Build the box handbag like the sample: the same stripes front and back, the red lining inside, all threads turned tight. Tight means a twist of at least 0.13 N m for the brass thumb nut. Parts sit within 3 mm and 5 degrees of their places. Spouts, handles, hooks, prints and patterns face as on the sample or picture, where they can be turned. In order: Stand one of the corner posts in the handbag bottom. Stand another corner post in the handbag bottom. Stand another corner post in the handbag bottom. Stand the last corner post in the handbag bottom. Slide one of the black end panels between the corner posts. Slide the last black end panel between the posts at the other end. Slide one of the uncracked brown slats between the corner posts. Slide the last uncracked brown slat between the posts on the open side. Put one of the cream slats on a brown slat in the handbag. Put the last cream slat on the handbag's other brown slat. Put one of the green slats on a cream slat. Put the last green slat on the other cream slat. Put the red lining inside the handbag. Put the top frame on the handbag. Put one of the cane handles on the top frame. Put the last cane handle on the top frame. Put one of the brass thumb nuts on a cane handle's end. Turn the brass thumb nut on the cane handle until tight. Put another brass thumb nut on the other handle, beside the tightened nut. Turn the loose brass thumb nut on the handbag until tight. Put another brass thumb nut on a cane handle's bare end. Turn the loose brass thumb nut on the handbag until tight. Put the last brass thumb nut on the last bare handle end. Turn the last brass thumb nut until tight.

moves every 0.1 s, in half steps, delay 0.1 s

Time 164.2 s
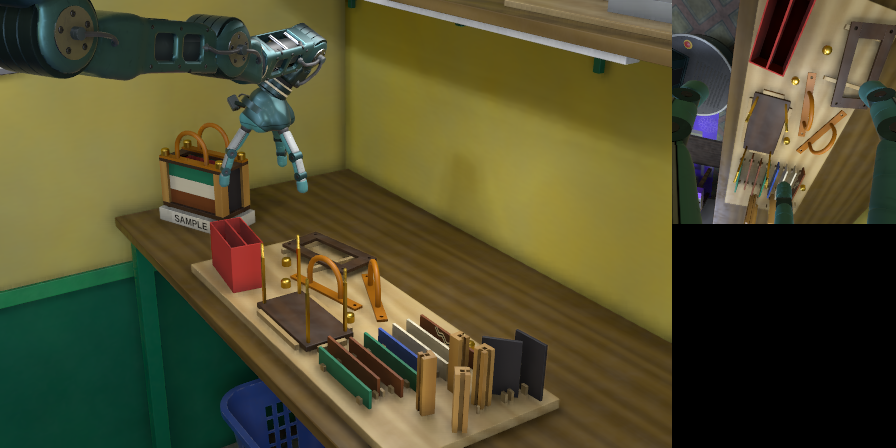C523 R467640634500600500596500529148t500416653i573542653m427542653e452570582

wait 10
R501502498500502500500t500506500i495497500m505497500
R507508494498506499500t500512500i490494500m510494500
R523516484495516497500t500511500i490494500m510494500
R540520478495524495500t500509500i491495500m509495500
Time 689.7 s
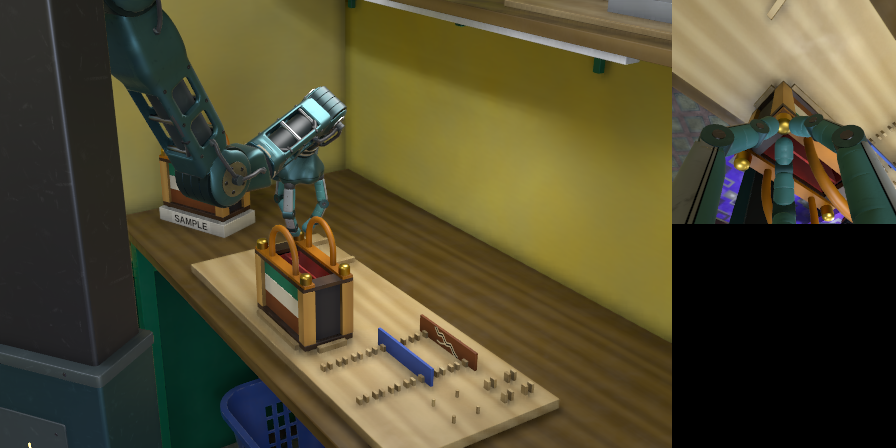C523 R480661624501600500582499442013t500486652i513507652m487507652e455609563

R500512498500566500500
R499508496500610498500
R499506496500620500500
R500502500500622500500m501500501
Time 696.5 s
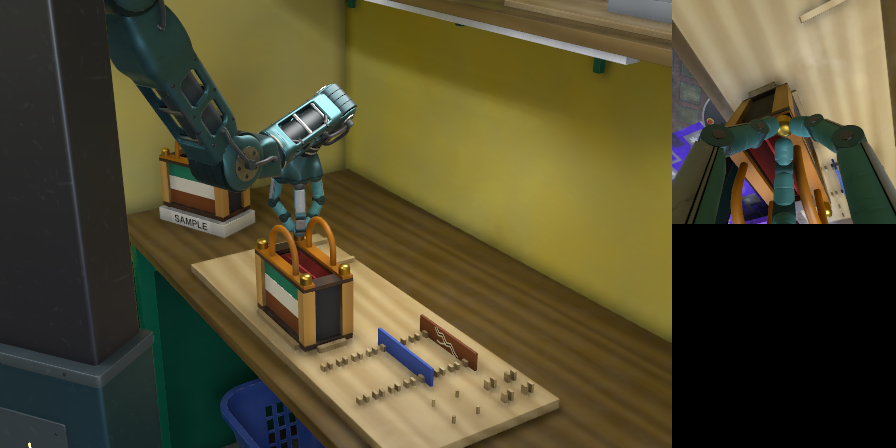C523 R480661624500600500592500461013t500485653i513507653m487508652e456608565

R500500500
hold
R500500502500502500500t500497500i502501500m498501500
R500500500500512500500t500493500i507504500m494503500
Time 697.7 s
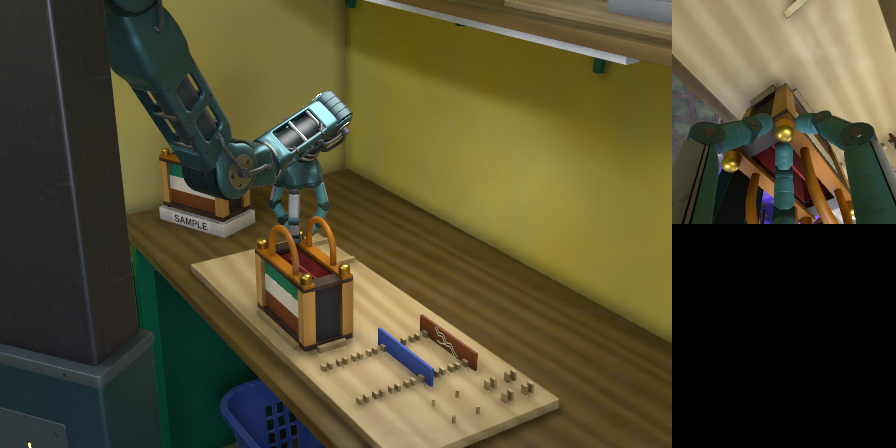C523 R480663624500600500581500442027t500478653i519511653m481511652e454610562

Rt500505500i496497500m504498500
Rm508495500
Rt500505500i495497500m504498500
Rt500505500i495497500m504498500
Rt500505497i493496496m507496496
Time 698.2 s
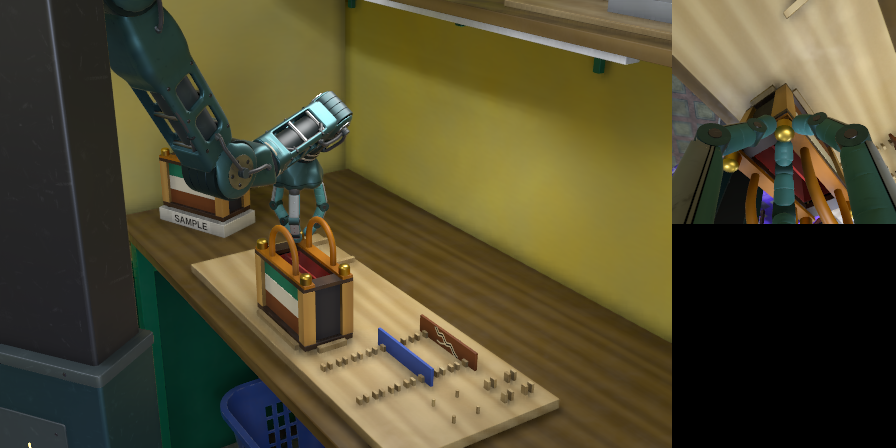C523 R480663624500600500582500442017t500483653i515509653m485509653e454610562

Rt500515491i480489487m520488487
Rt500519488i476486482m525485482
hold
Rt500519490i476487484
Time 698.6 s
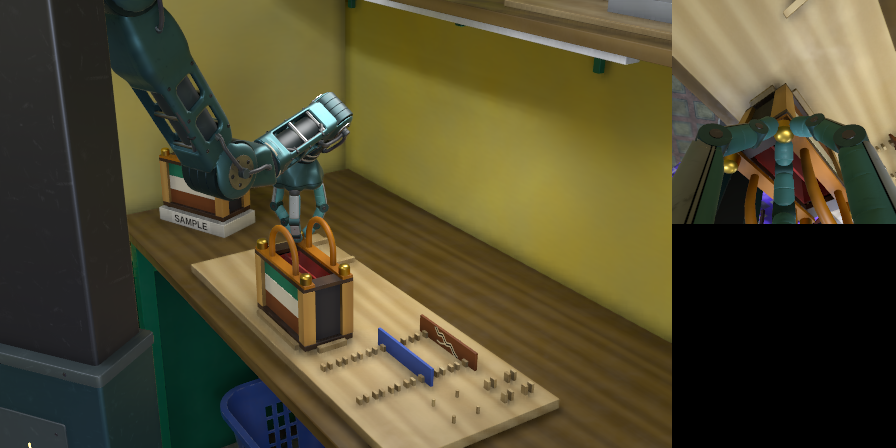C523 R480664624500600500582500442013t500485652i513508651m487507651e454610561

hold
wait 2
R500496500500508500500
R500496500500524500500
R500496500500536500500
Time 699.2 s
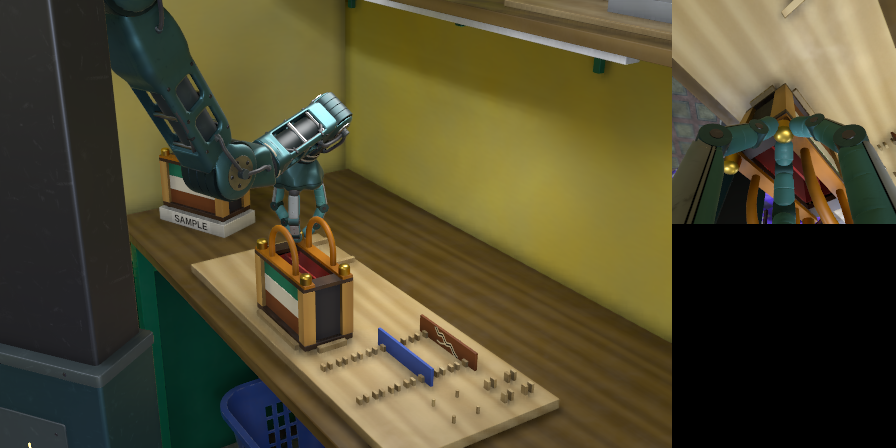C523 R480664624500600500577500436013t500485652i513508651m487507651e453611560

R498496500500540500500t500521488i475486483m525485482
R498496500500540498500t500523486i472484479m528483478
R500498502500538498500t500526484i469482476m531482475
R500498502502538500500t500527483i468482474m532481473
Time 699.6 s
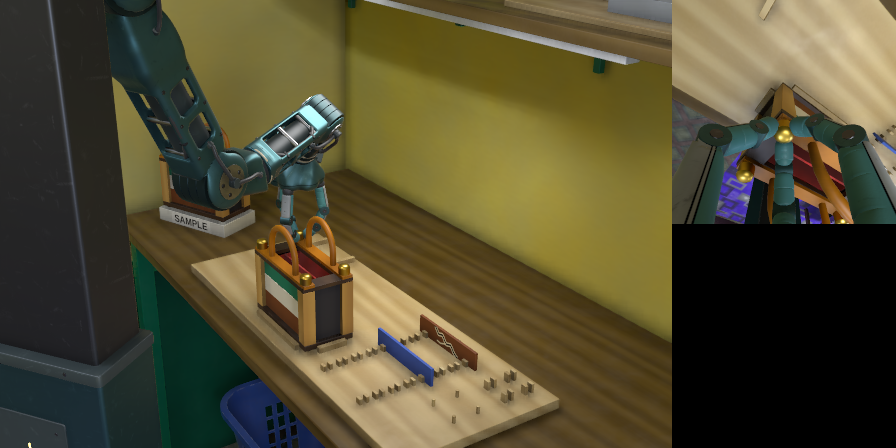C523 R480664624500600499555499417013t500485651i513507651m487507651e450613557

R500496500502540500500
R500496500500540500500
R500496502500540500500
R500496500501540498500
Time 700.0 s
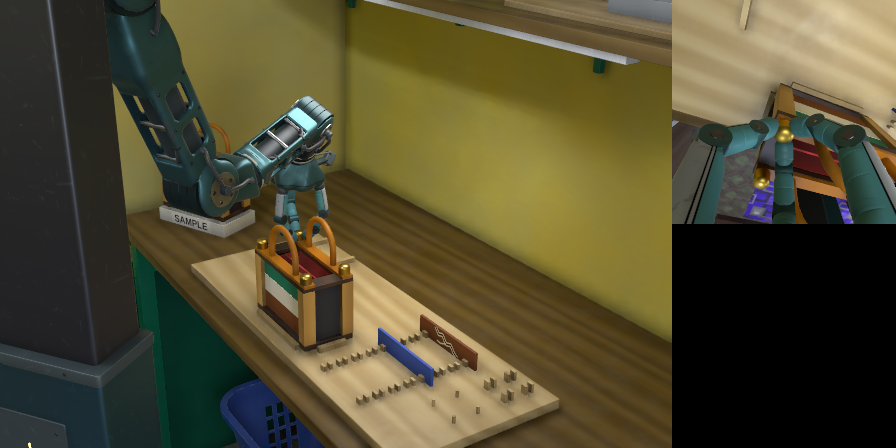C523 R480664624499600499529499404013t500485651i513507651m487507651e447615554

R500496500501540498500
R500496500500532500500
R500496500500516500500
hold
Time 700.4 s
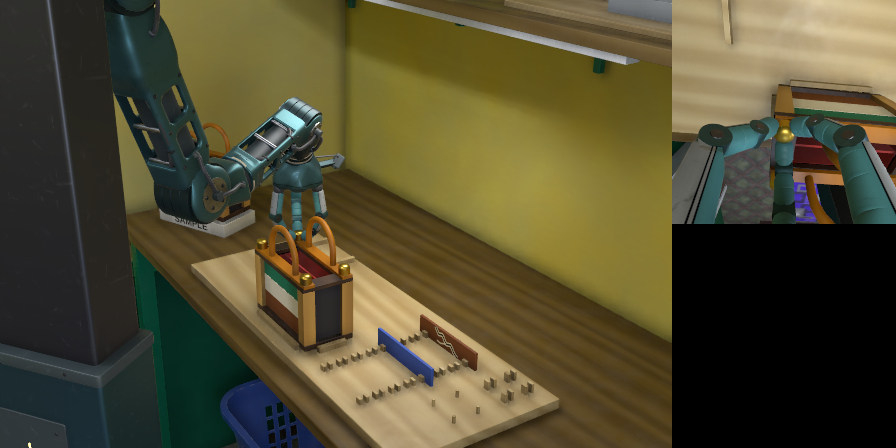C523 R480664624499600499508499400013t500485651i513508651m487507651e445616552

hold
Rt500525484i469483476m531482476
Rt500513493i484491490m516490490
Rt500499500i499500500m501500500
Ri501500500m499500500
Rt500499500i501500500m499501500
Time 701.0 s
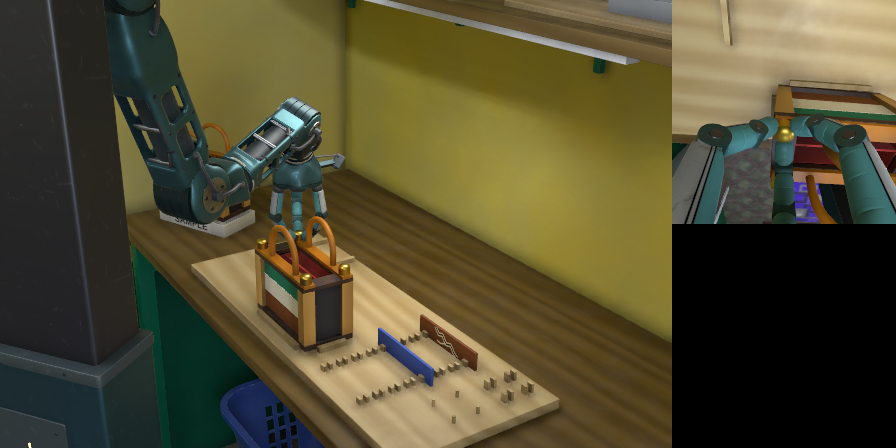C523 R480664624500600500508500400016t500484652i514508652m486508652e445616552

Rt500499499i501500499m499500499
R500500500t500498499i502501499m498501499
Rt500497499i502501499
Rt500498500
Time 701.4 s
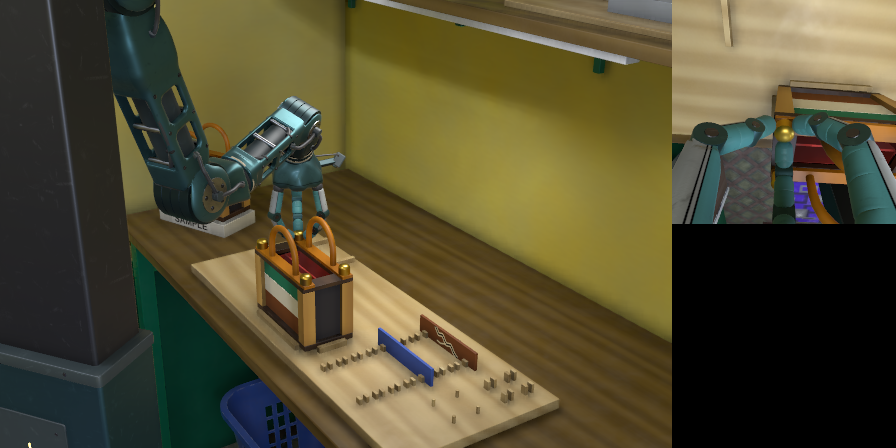C523 R480664624500600500508500400021t500481651i517510651m484509651e445616552

Ri501501500m499501500
Rt500499501i501501501m498501501
Rt500498501
Ri501501501
hold
Rm499501500
hold
R500500500500482500500
R500500500500454500500
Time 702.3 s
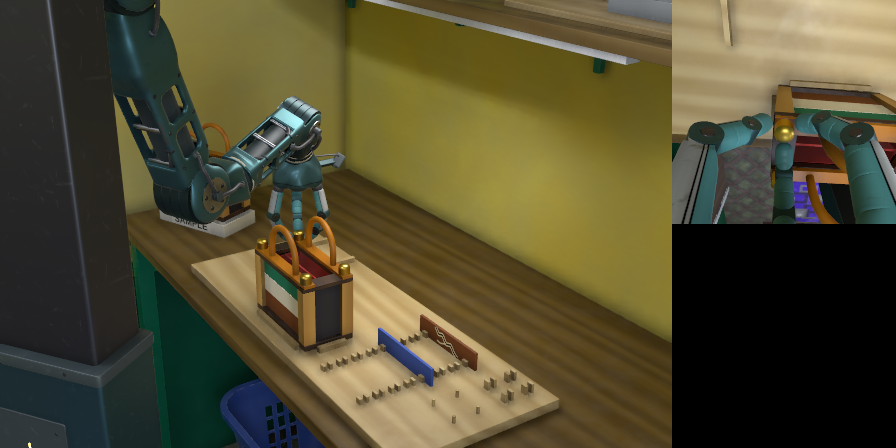C523 R480664624500600500510500400027t500478652i519511652m481511652e445616553

R500500502500428500500
R500500500500412500500
R500498502500412500500
R502498501500424502500
